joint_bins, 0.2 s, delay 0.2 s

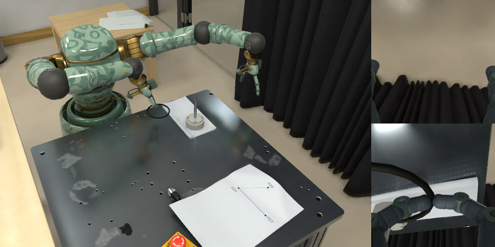R joints 133 6 -96 115 95 -59 -55, 342 140 49, 10 37 -93, -97 24 -1, 1, tips 0 -7 84, 0 5 85. L joints -35 103 67 73 94 -101 -6, 435 475 70, 1 0 -100, -100 2 -1, 83, tips 0 50 96, 0 -49 97. Torso joints 18. Camera 1238 -247 761, -67 38 -63, 50 87 0

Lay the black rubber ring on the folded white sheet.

124 105 129 104 127 127 126 0 128 128 128 128 128 128 128 128 128 128 128 128 128 255 128 128 128 128 128 128 128
